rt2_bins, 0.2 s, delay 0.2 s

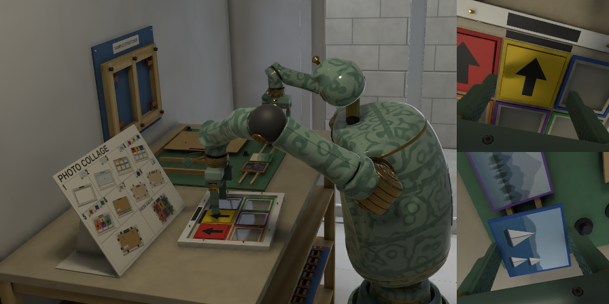R 349 -698 60, 0 1 -100, 96 -29 0, 79. L 536 15 58, 1 -2 -100, -15 -99 2, 86. Base. Camera 384 1579 791, 7 -94 -35, -100 -5 -6

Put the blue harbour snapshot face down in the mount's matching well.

0 139 173 140 159 118 129 86 124 116 144 72 138 124 56 128 128 128
